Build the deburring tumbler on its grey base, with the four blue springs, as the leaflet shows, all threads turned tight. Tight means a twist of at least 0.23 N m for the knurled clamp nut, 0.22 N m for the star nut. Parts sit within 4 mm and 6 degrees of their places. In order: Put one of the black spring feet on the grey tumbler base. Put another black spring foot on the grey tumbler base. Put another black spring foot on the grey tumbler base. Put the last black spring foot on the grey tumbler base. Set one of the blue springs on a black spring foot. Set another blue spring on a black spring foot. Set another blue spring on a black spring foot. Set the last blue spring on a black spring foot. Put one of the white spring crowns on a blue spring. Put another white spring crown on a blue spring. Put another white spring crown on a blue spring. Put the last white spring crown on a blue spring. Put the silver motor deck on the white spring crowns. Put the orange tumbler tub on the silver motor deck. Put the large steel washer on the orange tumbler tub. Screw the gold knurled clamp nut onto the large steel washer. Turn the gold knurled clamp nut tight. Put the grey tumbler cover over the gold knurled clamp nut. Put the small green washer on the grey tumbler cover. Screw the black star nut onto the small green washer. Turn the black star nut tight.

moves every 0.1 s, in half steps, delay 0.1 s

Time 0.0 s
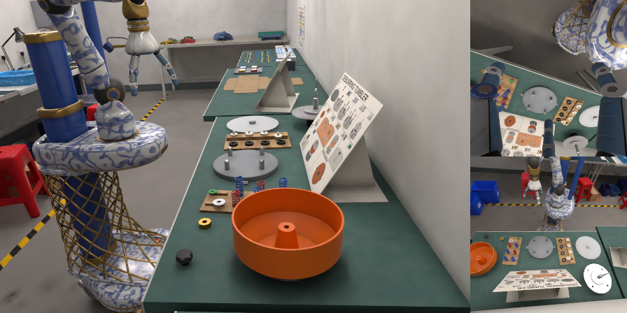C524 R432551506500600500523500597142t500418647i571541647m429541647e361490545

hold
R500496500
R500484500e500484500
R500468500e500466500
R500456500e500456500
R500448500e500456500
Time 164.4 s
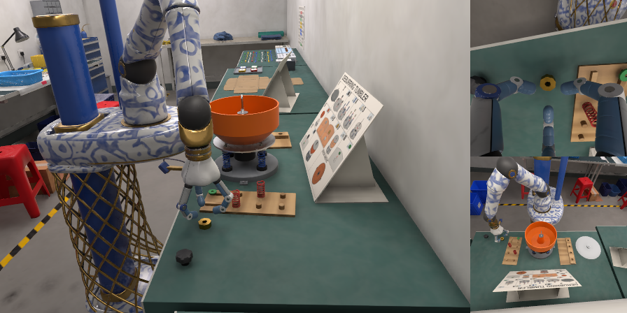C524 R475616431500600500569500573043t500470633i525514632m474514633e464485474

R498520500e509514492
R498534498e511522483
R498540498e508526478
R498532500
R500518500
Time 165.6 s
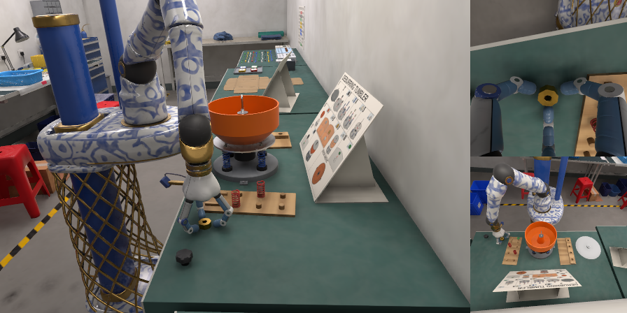C524 R474626431500600500569500572043t500470633i525514632m474514633e466492469

Ri496498500m504498500
Rt500503500i495497500m504497500
Rt500503500i495497500m504497500
Ri495498500m504497500
Rt500499499i499500499m501500499
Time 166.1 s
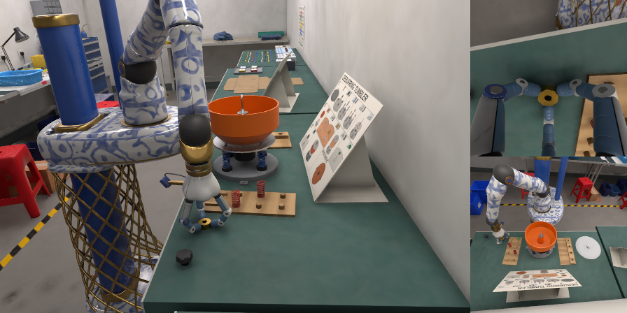C524 R474626431500600500569500572029t500478633i519511633m480511633e466492469

Rt500501498i496498497m504498497
Rt500504497i493496495m507496495
Rt500507496i491495494m509495494
R500494500t500506497i492495495m508495495
R500486500
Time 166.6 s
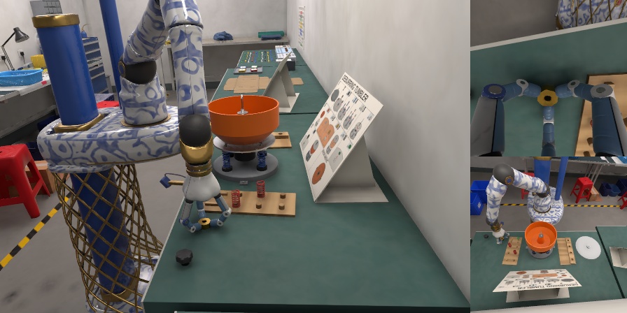C524 R474626431500600500569500572026t500478632i517510632m482510632e466492469

R500474500
R500462500
R501440504500492500500
R502414510500480500500
R506400519500468500500
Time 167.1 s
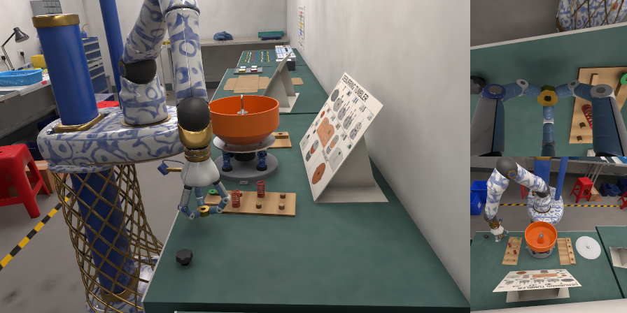C524 R474615431500600500565500576026t500478632i517510632m482510632e464485474

R510400531502456500500
R515404542502448502500
R519410553502446502500e463448571
R523418565500446500500
R525424572500446500500
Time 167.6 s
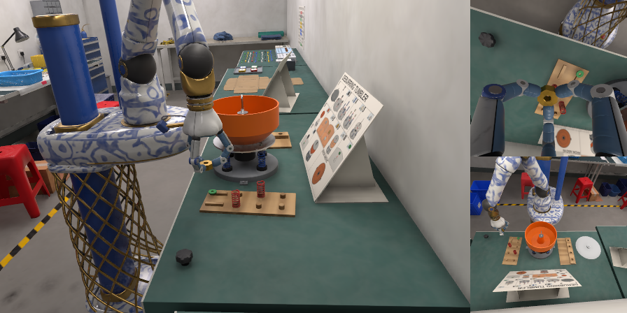C524 R478588442500600500527500596026t500478632i517510632m482510632e453469492

R526430578502446502500
R527436584502444502500
R530444586502444502500
R530448588502446500500
R531452592502446500500
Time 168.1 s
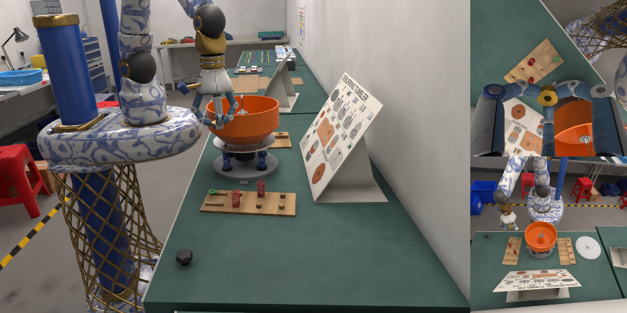C524 R485571464500600500476500597026t500478632i517510632m482510632e440460509

R531458594502446502500i493494496m508494495
R534462595502446502500
R534466597502446500500
R533470599502446500500
R535474599502446500500
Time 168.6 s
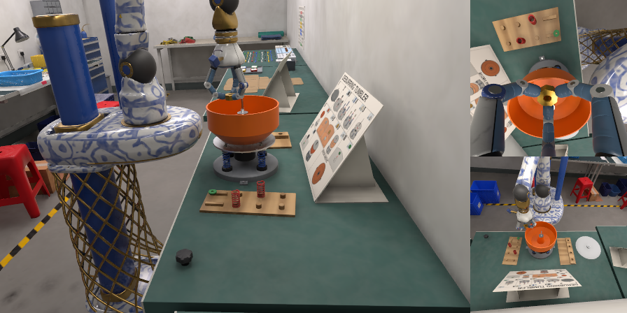C524 R494560490500600499432501573025t500478632i517509632m482510632e430457519

R533480591502454502500
R528488578502470500500
R520498557502486500500
R512504538
R508504521502498500500
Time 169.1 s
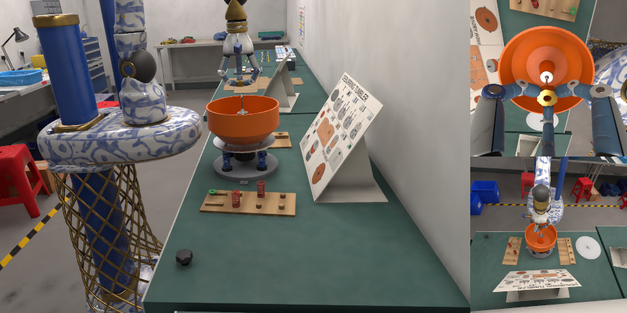C524 R501557510499600499414500551025t500478632i517509632m482510632e429457522

hold
R500500502
hold
hold
R500510500
R498522500
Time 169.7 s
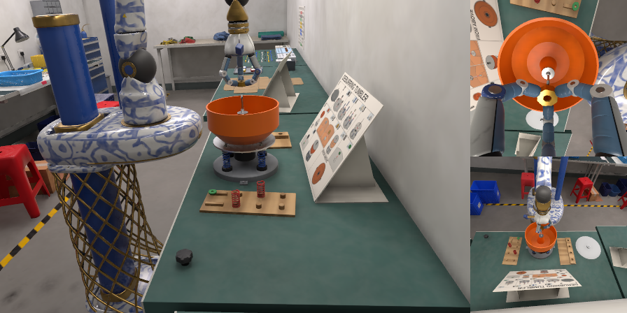C524 R502557512500600500413500550025t500478632i517509632m482510632e430457522

R498526500
R498526500
R498526500
R498528500m507494496
R500538500
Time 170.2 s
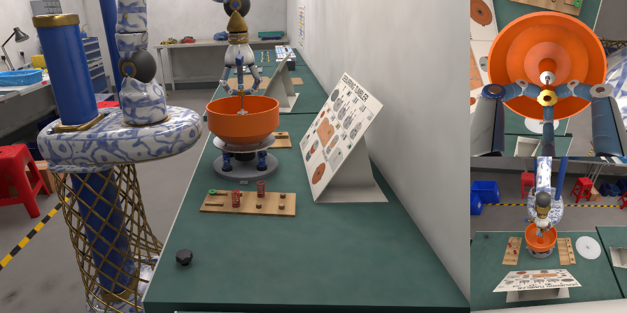C524 R501565512500600500413500550025t500478632i517509632m482510632e433457521

R502548500
R500538500
R500520500
R498506500
hold
